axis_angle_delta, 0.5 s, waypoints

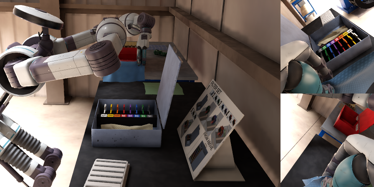R 486 116 1091, 1 -1 -100, 0 100 -1, 0, tips 22 53 151, 25 71 155, 6 63 152. L 671 118 1090, -2 1 -100, 2 100 1, 0, tips 24 -51 152, 33 -68 154, 6 -69 152. Base. Camera 593 -1654 1535, 4 94 -34, 100 -3 3

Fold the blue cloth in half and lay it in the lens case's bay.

right position: 0.8 -8.4 0.5; rotation: 0.78 -0.09 -0.62 0.3; thumb: 0.3 2.7 -1.2; index: 0.4 -2.3 -0.9; middle: 0.1 -0.4 -0.2
left position: 0.7 -8.5 0.5; rotation: -0.45 -0.79 0.41 0.7; thumb: 0.2 -2.8 -1.3; index: -0.4 2.0 -0.9; middle: 0.0 0.5 -0.2
base: -0.1 0.1 0.0
